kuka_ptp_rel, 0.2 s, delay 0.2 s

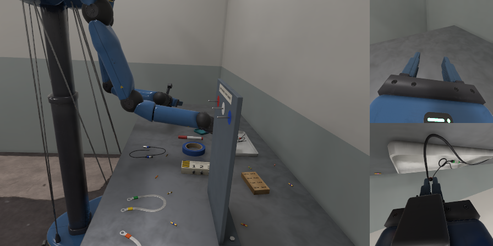R joints 18 13 70 48 -39 121, 678 -304 71, 84 21 -50, -25 97 0, 9. L joints -34 -2 90 -73 -82 -102, 507 185 125, 63 72 -29, 70 -69 -18, 56. Torso joints 785. Base. Camera 135 -1260 520, 27 90 -34, 96 -27 5

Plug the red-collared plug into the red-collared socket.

R: PTP_REL {A1 0.86, A2 2.03, A3 -5.82, A4 4.67, A5 1.56, A6 -6.02}
R: GRIP(0.0)
L: PTP_REL {A1 0.01, A2 -0.05, A3 0.06, A4 0.00, A5 0.01, A6 0.00}
